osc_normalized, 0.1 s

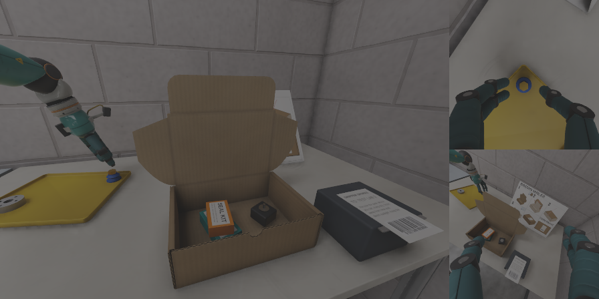R 397 -226 440, 72 38 -59, 63 -70 32, 126, tips 0 -75 146, 12 74 147, -12 74 147. L 663 338 79, 24 -24 -94, -71 -70 -1, 48, tips 0 34 145, 12 -32 147, -12 -32 147. Base. Camera 201 -2 275, 94 -2 -35, -2 -100 0

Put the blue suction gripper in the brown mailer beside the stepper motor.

[0.000, 0.000, 0.000, 0.000, 0.000, 0.000, -1.00, 0.000, 0.000, 0.000, 0.000, 0.000, 0.000, 0.000, 0.000, 0.000, -0.002, -0.004, -0.037, -0.001, 0.000, 0.059, 0.23, 0.000, 0.000, 0.000, 0.000, 0.000, 0.000, 0.000, 0.000, 0.000, 0.000, 0.000, 0.000]
